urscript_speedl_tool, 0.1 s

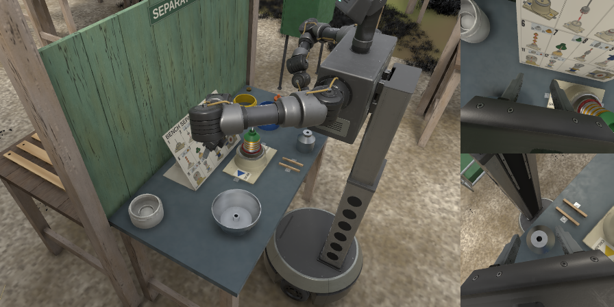R 389 1028 1312, 23 82 -53, -92 -1 -40, 71. L -84 981 1055, -30 94 17, 50 0 86, 54. Base. Camera 1194, 0 69 73, 100 0 0

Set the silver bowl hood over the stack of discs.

speedl(in_tool([-0.014, -0.002, 0.019, 0.09, -0.03, 0.00]), a=5) # right
rq_move(90) # right
speedl(in_tool([0.000, 0.000, 0.000, 0.00, 0.00, 0.00]), a=5) # left
rq_move(129) # left
set_base([0.000, 0.000, 0.00])
